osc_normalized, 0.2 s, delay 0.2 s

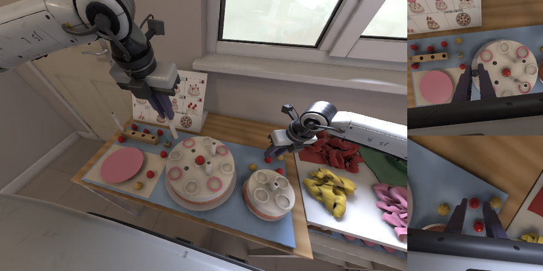R 531 -176 72, 20 7 -98, 33 -94 0, 36. L 431 214 285, 29 1 -96, 3 -100 0, 15. Base. Camera 146 21 554, 64 17 -75, 26 -97 0

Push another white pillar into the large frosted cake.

[0.000, 0.000, 0.000, 0.000, 0.000, 0.000, 0.44, -0.033, -0.124, -0.079, 0.004, -0.030, -0.020, 1.00, 0.000, 0.000, 0.000]
